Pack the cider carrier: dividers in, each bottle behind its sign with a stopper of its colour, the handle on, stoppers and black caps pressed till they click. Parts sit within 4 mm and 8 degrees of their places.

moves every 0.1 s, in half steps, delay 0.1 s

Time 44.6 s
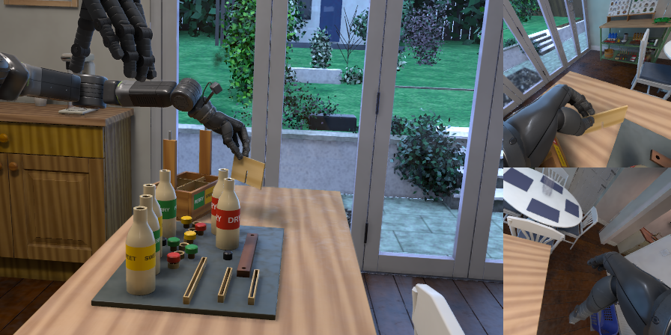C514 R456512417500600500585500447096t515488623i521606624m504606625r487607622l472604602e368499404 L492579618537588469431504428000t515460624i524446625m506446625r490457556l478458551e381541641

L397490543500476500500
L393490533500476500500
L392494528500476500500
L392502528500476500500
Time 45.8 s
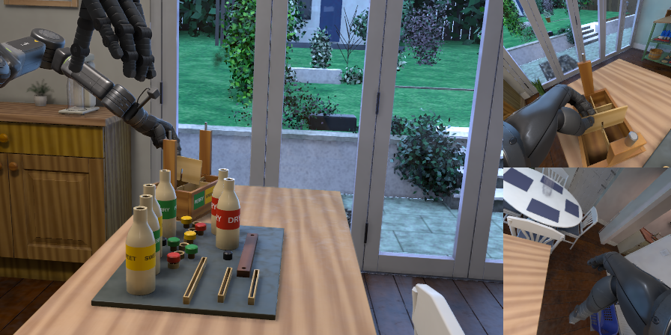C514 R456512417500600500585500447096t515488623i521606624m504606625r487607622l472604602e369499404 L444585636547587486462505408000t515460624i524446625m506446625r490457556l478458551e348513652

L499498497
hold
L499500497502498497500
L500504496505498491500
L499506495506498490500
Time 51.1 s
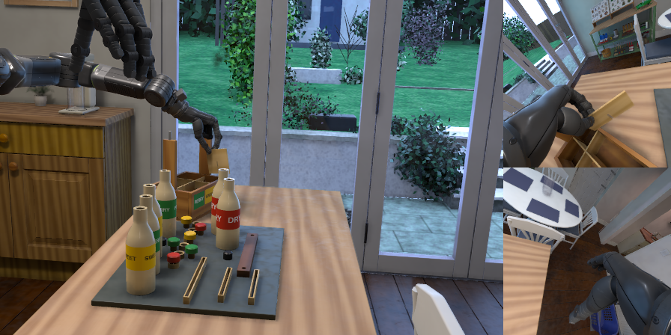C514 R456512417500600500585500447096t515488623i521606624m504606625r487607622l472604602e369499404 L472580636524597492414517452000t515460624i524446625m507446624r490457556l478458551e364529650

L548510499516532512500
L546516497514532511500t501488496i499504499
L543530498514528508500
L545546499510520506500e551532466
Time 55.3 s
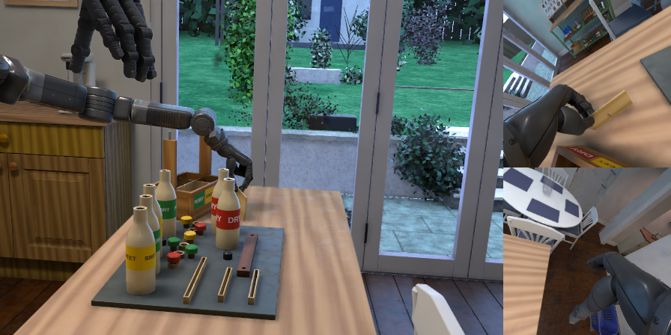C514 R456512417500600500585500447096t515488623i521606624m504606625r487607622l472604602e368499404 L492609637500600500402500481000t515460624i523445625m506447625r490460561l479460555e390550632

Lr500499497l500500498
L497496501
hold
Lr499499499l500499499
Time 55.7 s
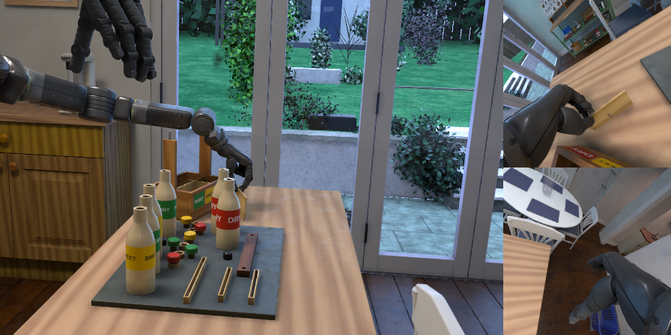C514 R456512417500600500585500447096t515488623i521606624m504606625r487607622l472604602e368499404 L492609638500600500402500481000t515460624i523445625m507447625r490459557l479459552e390550632

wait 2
Lt501494498i500503499m500503498
Lt501500500i500501500m500501500r501500500l500501500
Lt500501500i500499500m500499500
Lt500501500i499498500m500498500
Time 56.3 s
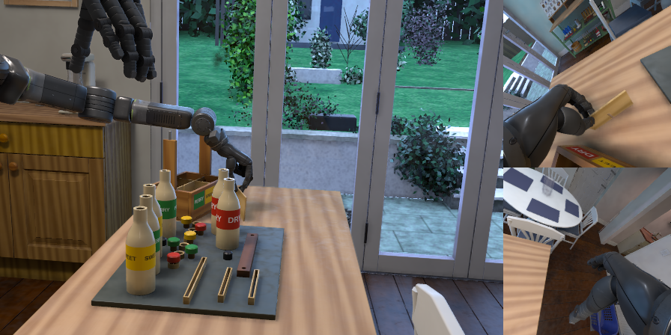C514 R456512417500600500585500447096t515488623i521606624m504606625r487607622l472604602e368499404 L492609638500600500402500481001t516462625i524445626m507446626r490458557l478459552e390550632

Lt500502500i500497500m500497500
Lt500502500i500497500m500497500
Lt500502500m500497500r500501501l501500501
Lr500501504l501502502
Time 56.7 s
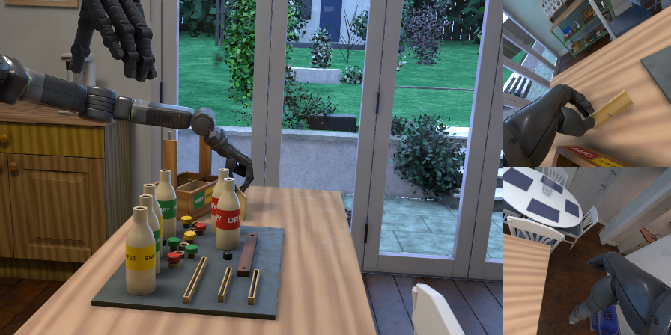C514 R456512417500600500585500447096t515488623i521606624m504606625r487607622l472604602e368499404 L492609638500600500402500481007t515464625i523442626m507443626r491458557l478459552e390550632

Ll501501505
Ll500500504
L497496498497498498500r499500505l500500503
L493496500488496497500l500500502
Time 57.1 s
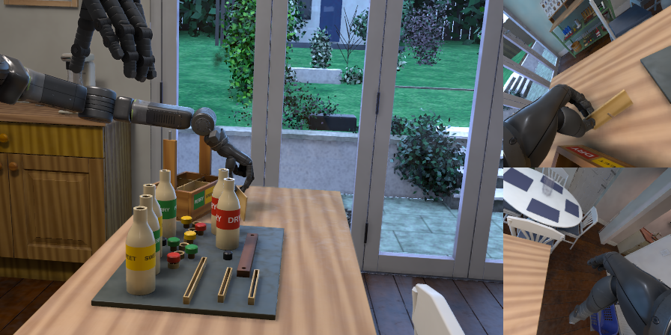C514 R456512417500600500585500447096t515488623i521606624m504606625r487607622l472604602e368499404 L492609638500600499402500481008t515464624i523441626m507442626r491459561l479460556e390550632

L492498502481496496500r500500504
L493498503481496496500r500500502l500500502
L495498501486496496500
L496496500492498498500
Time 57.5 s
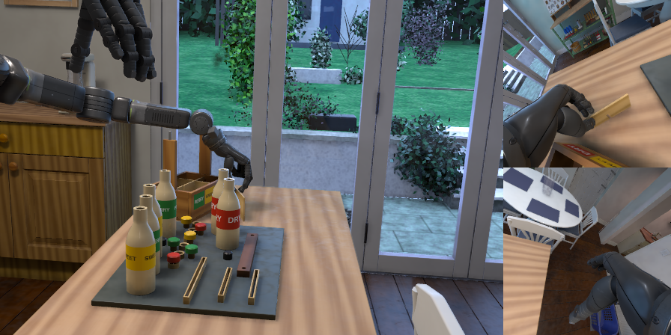C514 R456512417500600500585500447096t515488623i521606624m504606625r487607622l472604602e368499404 L491609638503599487403500477008t515464624i523441626m507442626r490459565l478461558e388551633

Lr500500501l501500501
hold
Lt500495500i501506500m499506500
hold
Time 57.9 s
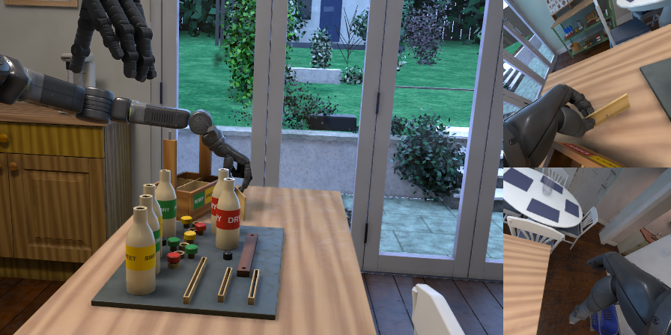C514 R456512417500600500585500447096t515488623i521606624m504606625r487607622l472604602e368499404 L491609638504599485403500477008t515464624i523441626m507442626r490459566l479461559e388551633

Lt500495500i500506500m500506500
Lt500498499i499502499m500501499
Lt500492497i499504498m500503498r500500499l500500499
Lt501487495i498506497m499505497r500500497l500500497
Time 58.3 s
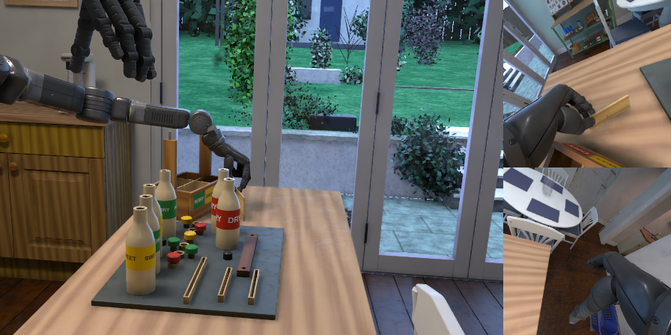C514 R456512417500600500585500447096t515488623i521606624m504606625r487607622l472604602e368499404 L491609638504599485403500477002t515462625i524446626m506446626r490459566l479461559e388551633

Lt501484494i498507497m499507496
Lt501486495r500500497
Lr500500497l501499498
Lt502486495r500500497l501499498
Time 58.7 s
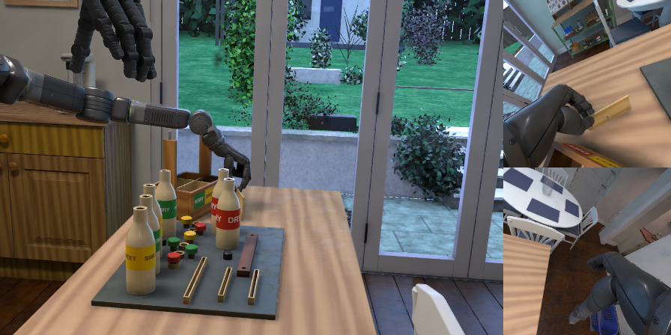C514 R456512417500600500585500447096t515488623i521606624m504606625r487607622l472604602e368499404 L491609638504599485403500477000t515460624i523446625m506446625r490460563l479461557e388551633

Lr500500497l501499498
Lm500506497r500500497l500500498
hold
Lr500499497l500500498
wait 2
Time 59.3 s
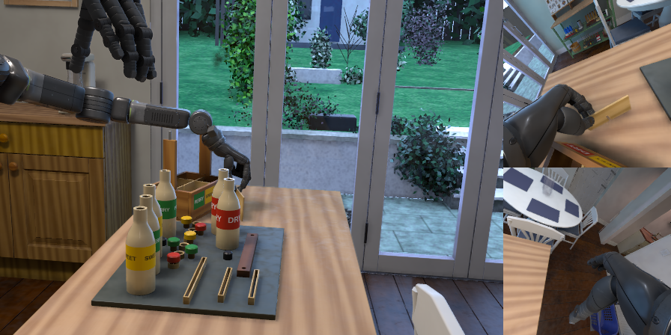C514 R456512417500600500585500447096t515488623i521606624m504606625r487607622l472604602e368499404 L491609638504599485403500477000t515460624i523446625m506446625r490459559l479460553e388551633

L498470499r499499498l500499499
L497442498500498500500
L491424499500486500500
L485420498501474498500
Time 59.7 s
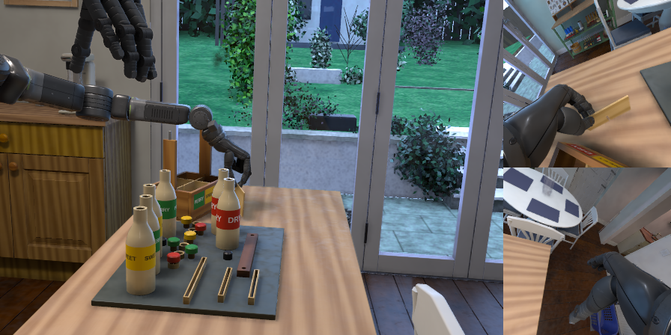C514 R456512417500600500585500447096t515488623i521606624m504606625r487607622l472604602e368499404 L491604638504599485403500476000t515460624i523446625m506446625r490458556l479459552e387549635

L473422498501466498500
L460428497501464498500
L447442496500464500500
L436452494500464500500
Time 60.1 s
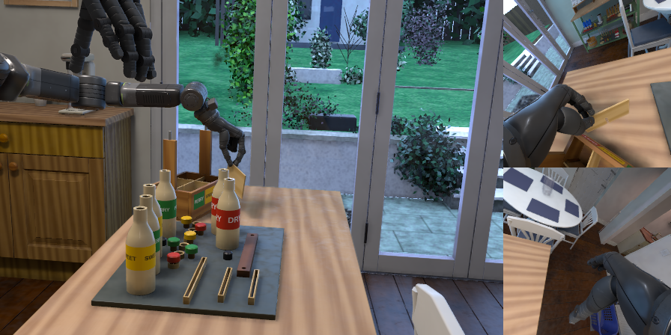C514 R456512417500600500585500447096t515488623i521606624m504606625r487607622l472604602e368499404 L487590638507599487409501458000t515461624i523446625m506446625r490458556l478459551e381542641

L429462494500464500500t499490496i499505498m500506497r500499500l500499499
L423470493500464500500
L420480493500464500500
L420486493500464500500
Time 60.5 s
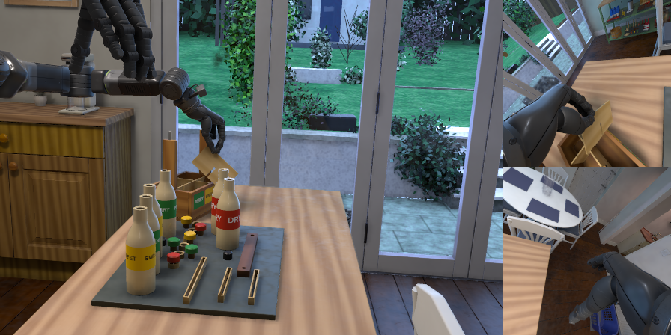C514 R456512417500600500585500447096t515488623i521606624m504606625r487607622l472604602e368499404 L472580637512599491426503433000t517457623i523448624m506447624r490458556l478458551e371534647

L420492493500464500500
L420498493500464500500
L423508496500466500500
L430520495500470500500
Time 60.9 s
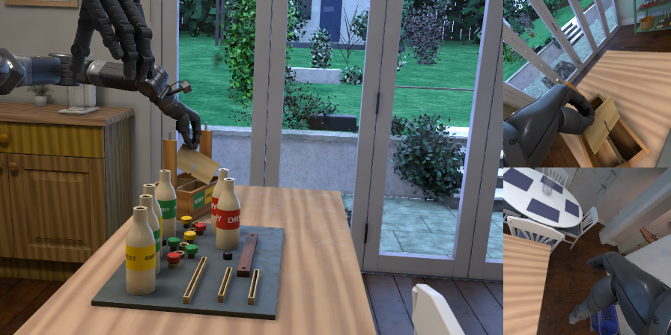C514 R456512417500600500585500447096t515488623i521606624m504606625r487607622l472604602e369499404 L455578636515599495446504416000t517458623i523448624m506447625r490457556l478458551e361526650

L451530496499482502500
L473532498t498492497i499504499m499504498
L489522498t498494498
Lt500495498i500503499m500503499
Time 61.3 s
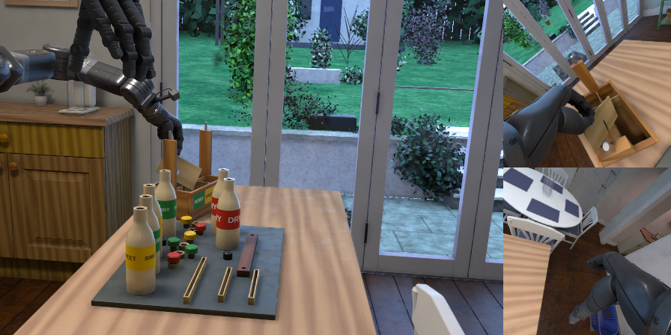C514 R456512417500600500585500447096t515488623i521606624m504606625r487607622l472604602e369499404 L445583636516599497459504409000t517458623i523448624m506448624r490457556l478458551e357522651

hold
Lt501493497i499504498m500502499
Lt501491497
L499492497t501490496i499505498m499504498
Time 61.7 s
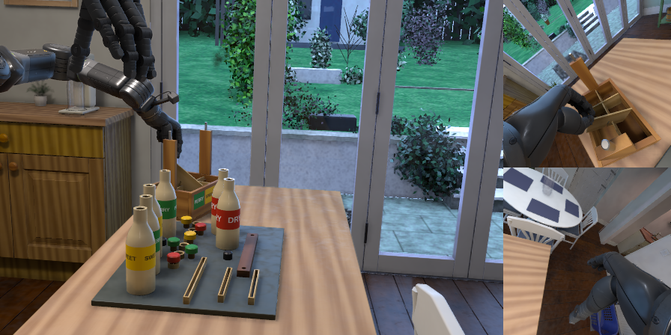C514 R456512417500600500585500447096t515488623i521606624m504606625r487607622l472604602e369499404 L444585636516599497459504409000t516457623i523448625m506449624r490457556l478458551e357522651

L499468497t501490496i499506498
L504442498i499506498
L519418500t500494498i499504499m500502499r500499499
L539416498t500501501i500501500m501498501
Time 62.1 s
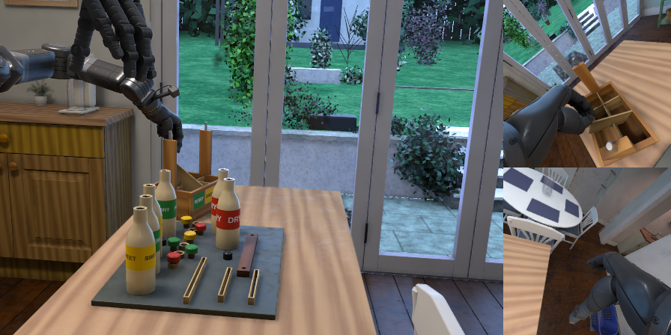C514 R456512417500600500585500447096t515488623i521606624m504606625r487607622l472604602e369499404 L444581636516599497459504409000t516456623i524448625m505450623r490457556l478458551e357522651

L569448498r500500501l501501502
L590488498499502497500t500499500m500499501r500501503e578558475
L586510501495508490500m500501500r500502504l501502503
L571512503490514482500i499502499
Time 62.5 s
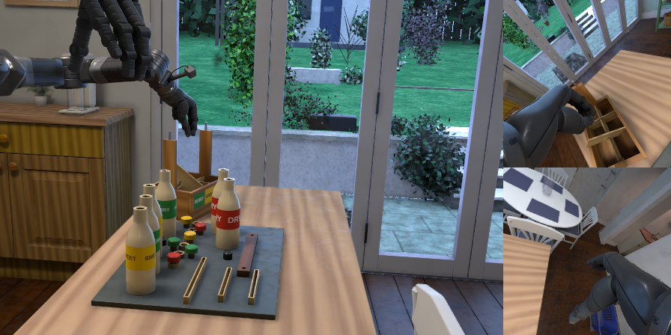C514 R455512417500600500585500447096t515488623i521606624m504606625r487607622l472604602e368499404 L455568635516599496458503409000t516458624i524448625m506448624r490457556l478458551e368531648

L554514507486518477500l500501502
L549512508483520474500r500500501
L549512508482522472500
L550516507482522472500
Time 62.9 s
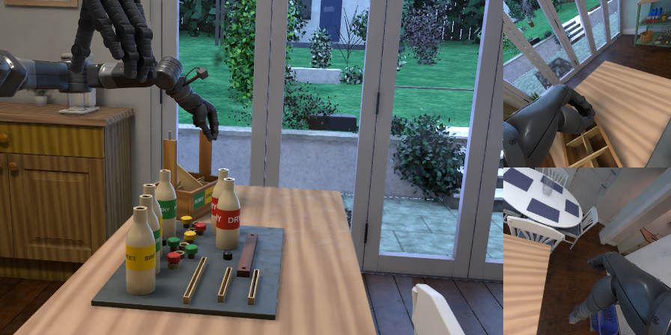C514 R456512417500600500585500447096t515488623i521606624m504606625r487607622l472604602e368499404 L471571636527595486449501414000t516458624i524448625m506449625r490459560l478460554e369532648

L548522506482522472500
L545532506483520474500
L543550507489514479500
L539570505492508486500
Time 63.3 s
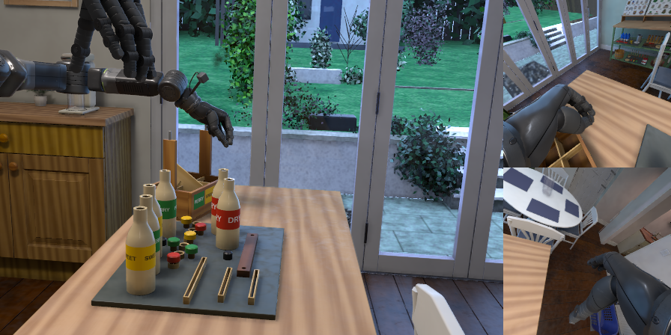C514 R456512417500600500585500447096t515488623i521606624m504606625r487607622l472604602e368499404 L483576638542584466435501424000t516458624i523448625m506449625r490459560l478460555e369534648

L529586502
L519594500499502497500
L509578501
L502552501
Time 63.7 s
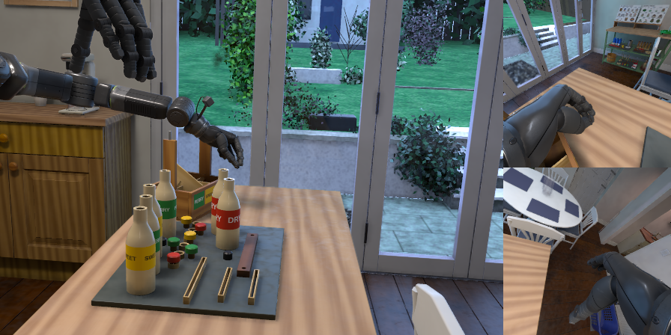C514 R456512417500600500585500447096t515488623i521606624m504606625r487607622l472604602e368499404 L490591638545580461432502427000t516458624i523448625m506449625r490459560l478460555e374543644

L498532499
L497520498
L497514498
L498514499
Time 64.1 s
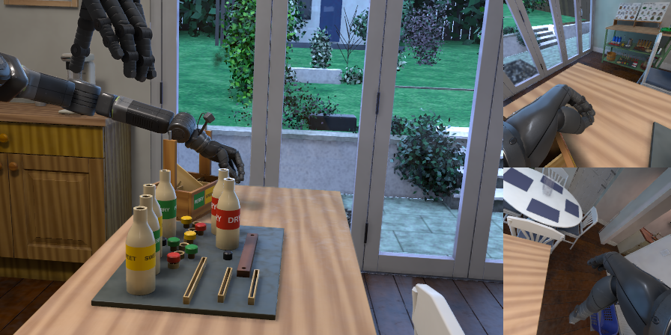C514 R456512417500600500585500447096t515488623i521606624m504606625r487607622l472604602e368499404 L491602638545580461432503427000t516458624i523448625m506449625r490459560l478460555e376547642

Lt499500500i500499500m500498500r500500502l501500501
L498500499t499505500i500496500m500495500l501501503
Lt499508501i500493501m500492501r500499503l500501504
Lr500500502l500501504
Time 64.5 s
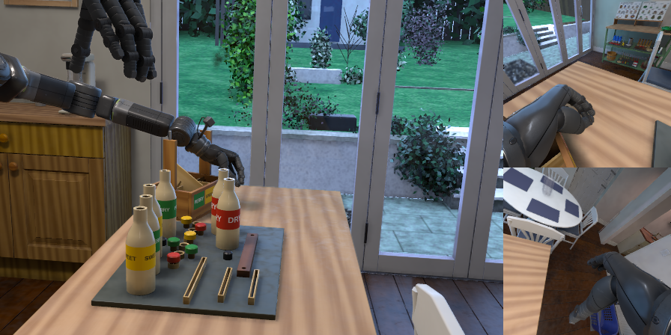C514 R456512417500600500585500447096t515488623i521606624m504606625r487607622l472604602e368499404 L491605638545580461432503427000t515458624i524447625m506447624r490459562l479460556e376548642

Li500496500r500500502l500500502
hold
Lr500501501
Lr500501501
hold
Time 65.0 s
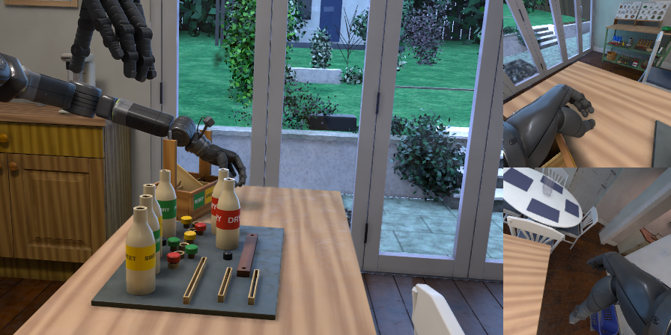C514 R456512417500600500585500447096t515488623i521606624m504606625r487607622l472604602e368499404 L491605638545580461432503427010t514465625i523441625m506441626r490458564l479461559e376548642

Lr500501501
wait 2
L506500490503500507500
L516502482507502511500
L519504476510502515500
L518506478510502515500t500496500i500502501m500503500
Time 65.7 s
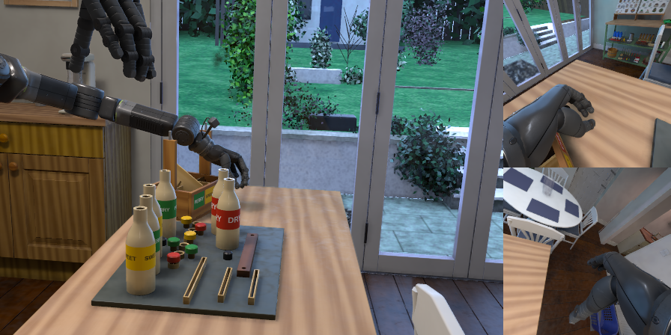C514 R456512417500600500585500447096t515488623i521606624m504606625r487607622l472604602e368499404 L493605637541583463431502427010t515466625i523441625m506441626r490460566l479461559e379549640

L509512485506502509500t500494500i500504501m500506500
L502516492t500494500i500505500
L498512499t500494499i500507499m500506499
L498502499500500500500t501495499i500504499m500502499
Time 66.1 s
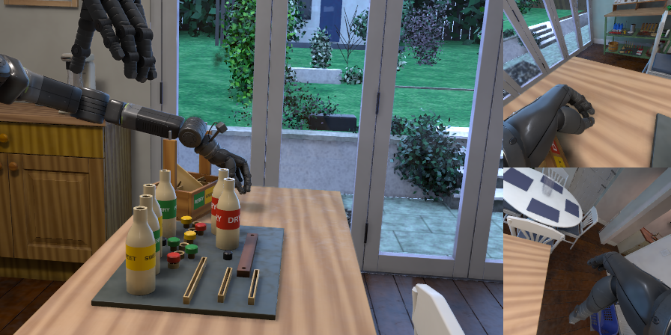C514 R456512417500600500585500447096t515488623i521606624m504606625r487607622l472604602e368499404 L495609634535587466430500428000t515460625i524445626m506446626r490460566l479461559e383551636

Lt501492497i499505498m500503498r500499498l500500499
Lt501488496i499505498m500505498r500500497l501500497
Lt501491497m500504499
Lt500497500i500501500m500501500r500500497l501499497
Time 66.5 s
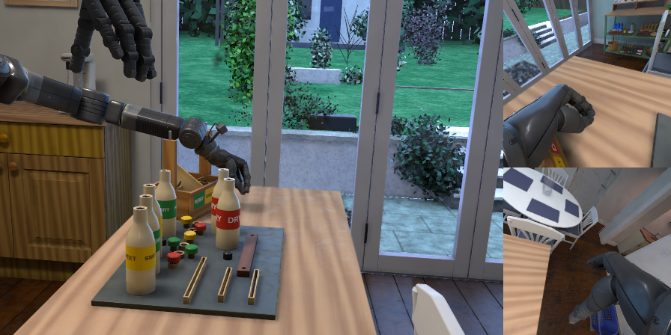C514 R456512417500600500585500447096t515488623i521606624m504606625r487607622l472604602e368499404 L495609634535587466430500428000t515456624i524448625m507448625r490460564l479461557e384552636

Lt500498499r500500497l500500498
Lt500497499i499502500r500499498l500499498
Lm500502499
hold
hold
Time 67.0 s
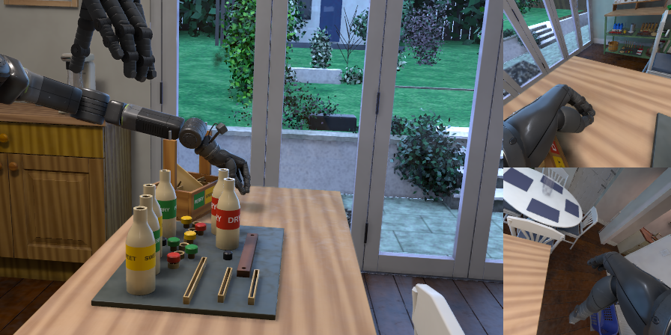C514 R456512417500600500585500447096t515488623i521606624m504606625r487607622l472604602e368499404 L495609634535587466430500428000t515457624i523448626m507448625r491459561l479460554e384552636

Li500502499
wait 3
Ll500500501
hold
hold
Lt500497499i499501499m499501499
Lt500503500i500497500m500497500r500500502l500500502
Lt500509500i500492500m500492500r500502503l501502503
Lt500510500i501491500m500491500r500502503
Li500493500r500501503l500501503
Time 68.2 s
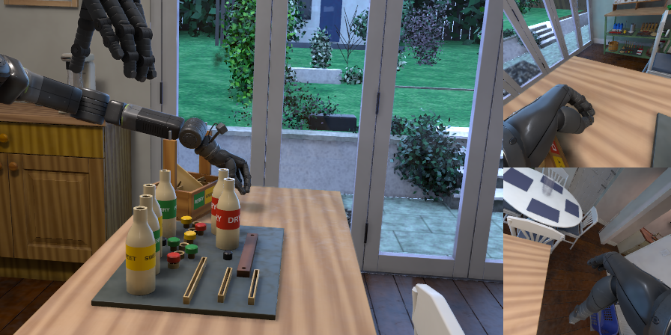C514 R456512417500600500585500447096t515488623i521606624m504606625r487607622l472604602e368499404 L495609634535587466430500428000t515459624i524446625m506445625r491460562l479460557e384552636

Lt500504500
hold
Lr499499501
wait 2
L495494501
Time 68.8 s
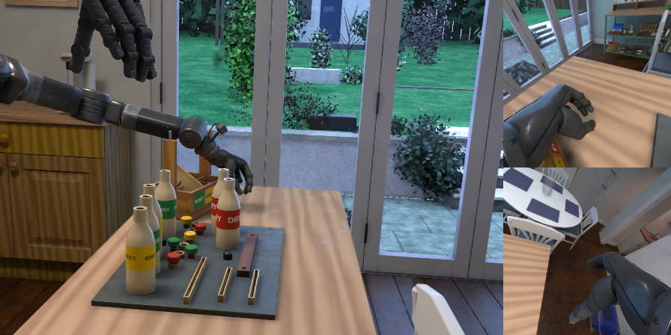C514 R456512417500600500585500447096t515488623i521606624m504606625r487607622l472604602e368499404 L495609634535587466430500428014t515467624i524439625m506438625r490460566l478461560e384552636

L489486507
L486482512
L483480513
L483482513
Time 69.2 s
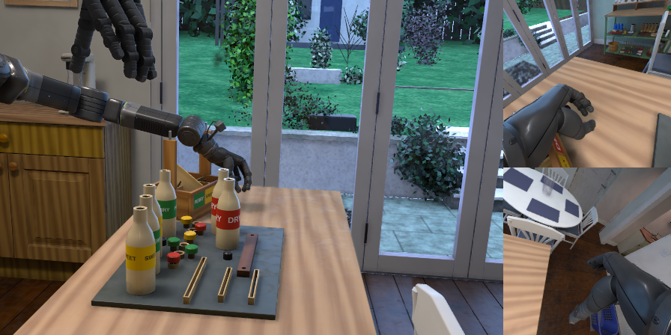C514 R456512417500600500585500447096t515488623i521606624m504606625r487607622l472604602e368499404 L494608635535587466430500428014t515467624i524439625m506438625r490460566l478461560e382550637

L486482512
L490486508
L493492503
hold
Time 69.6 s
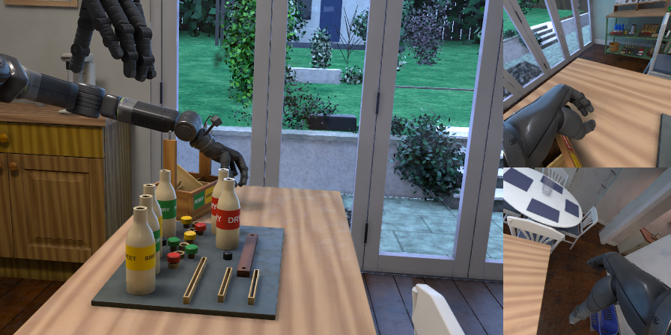C514 R456512417500600500585500447096t515488623i521606624m504606625r487607622l472604602e368499404 L491605638535587466430500428014t515467624i524439625m506438625r490460566l478461560e379548640

hold
hold
L495470497504496505500
L486442496507492511500
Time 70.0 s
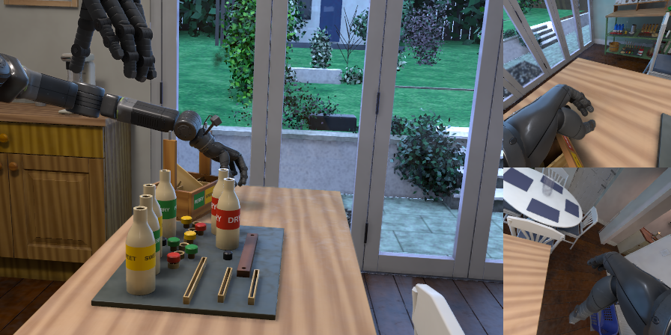C514 R456512417500600500585500447096t515488623i521606624m504606625r487607622l472604602e368499404 L491605638534588467431500428014t515467624i524439625m506438625r490460566l478461560e379548640

L462426493511486516500
L436430489515484521500
L417446487516482524500
L405462487516482524500
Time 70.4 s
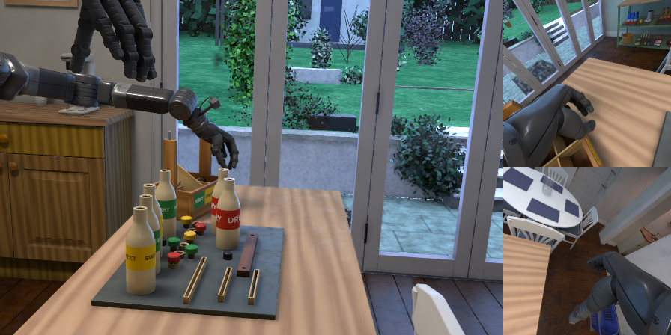C514 R456512417500600500585500447096t515488623i521606624m504606625r487607622l472604602e368499404 L481591637526594478439498421014t515467624i524439625m506438625r490460566l478461560e376541643

L401472487516482524500
L401476487515484525500
L402478485515484525500
L408482486514484523500
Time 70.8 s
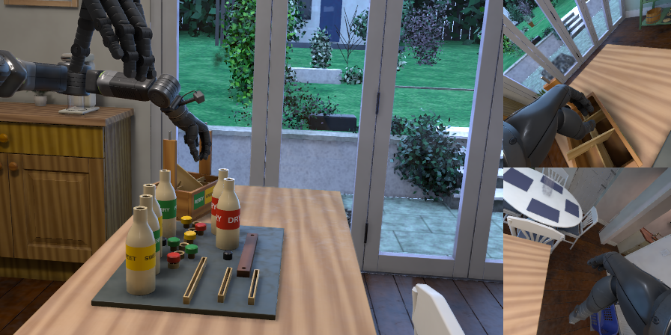C514 R456512417500600500585500447096t515488623i521606624m504606625r487607622l472604602e369499404 L460585635511599492450499414014t515467624i524439625m506438625r490460566l478461560e369534647

L427494489510488518500
L453506493506492513500
L477508495
L492504498
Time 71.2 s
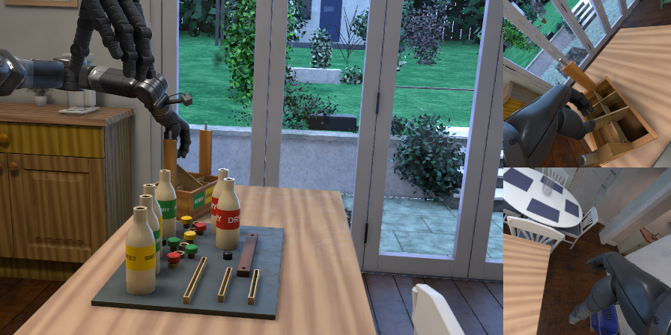C514 R456512417500600500585500447096t515488623i521606624m504606625r487607622l472604602e369499404 L447585634501600499457500410014t515467624i524439625m506438625r490460566l478461560e366531649

hold
hold
L498508499
L498518499498500499500
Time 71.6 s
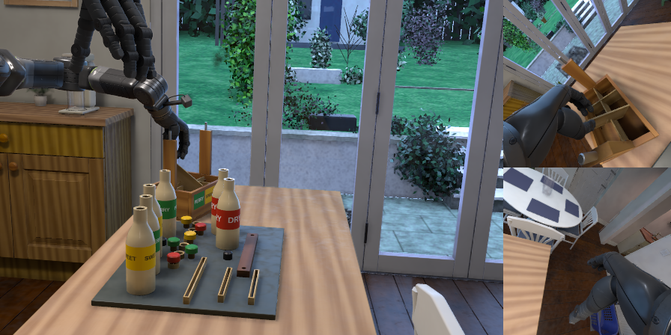C514 R456512417500600500585500447096t515488623i521606624m504606625r487607622l472604602e369499404 L447585634501600499457499410014t515467624i524439625m506438625r490460566l478461560e366531649

L498524499
L498524499
L498524499
L498520499
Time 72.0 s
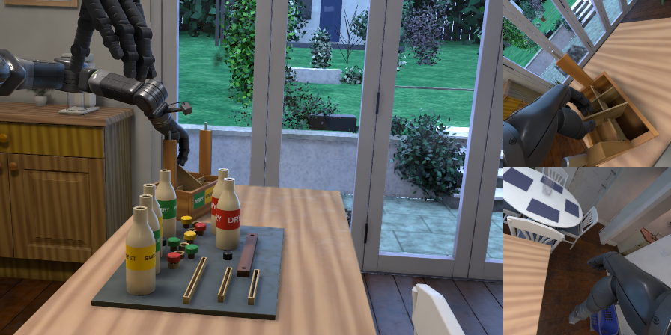C514 R456512417500600500585500447096t515488623i521606624m504606625r487607622l472604602e369499404 L447591634501600498457499410014t515467624i524439625m506438625r490460566l478461560e366532649

L498510499
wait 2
Lt500498500i500502500m500502500
Lt500496500i500504500m500504500
Li500504500m500504500
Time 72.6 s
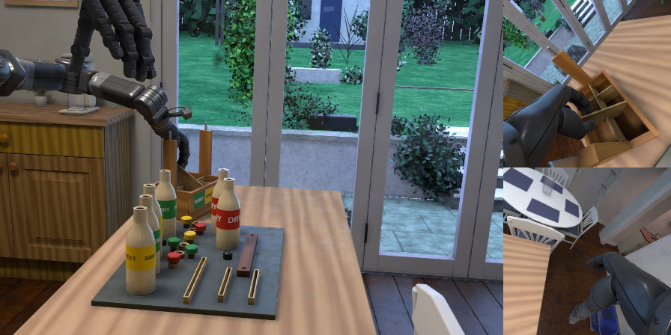C514 R456512417500600500585500447096t515488623i521606624m504606625r487607622l472604602e369499404 L447594634501600498457499410014t515467624i524439625m506438625r490460566l478461560e366532649

Lt500496500i500505500m500504500
Lt500496500i500505500m500504500
Li500505500m500504500
Lt500496500i500505500m500505500
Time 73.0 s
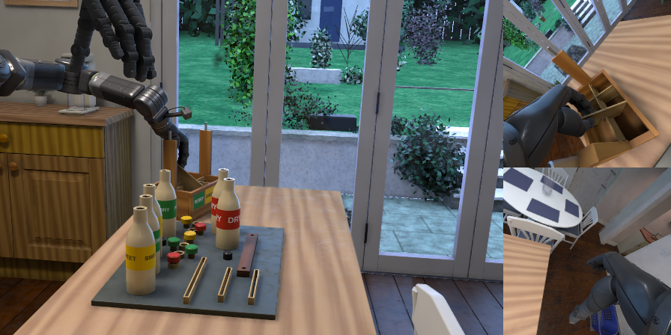C514 R456512417500600500585500447096t515488623i521606624m504606625r487607622l472604602e369499404 L447593634501600498457499410004t515462624i524444625m506444625r490460566l478461560e366532649

Lt500501500i499500500m500505500
Lt501492497i499504498m500502498r500500499l501500499
Lt502484493i498508496m499505496r500500497l501500497
Lt502477490i498511495m499507495
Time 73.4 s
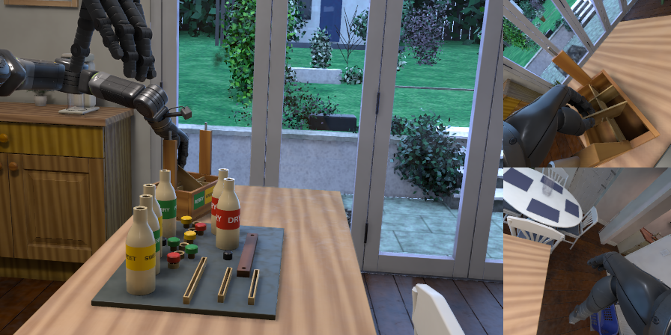C514 R456512417500600500585500447096t515488623i521606624m504606625r487607622l472604602e369499404 L447593634501600498457499410001t515463625i524446626m506447626r490460566l478461560e366532649

Lt502480492r500500497
Li497510496r500500497l501499497
hold
Lr500500497
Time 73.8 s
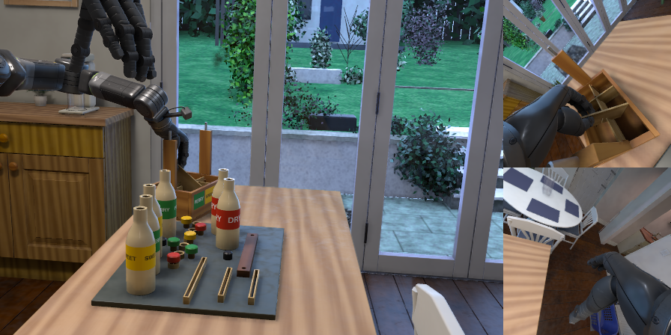C514 R456512417500600500585500447096t515488623i521606624m504606625r487607622l472604602e369499404 L447594634501600498457499410000t515460624i524447625m506446625r490460562l479461556e366532649

Lm500509496r500499497l500500498
hold
Lr500499497l500500498
hold
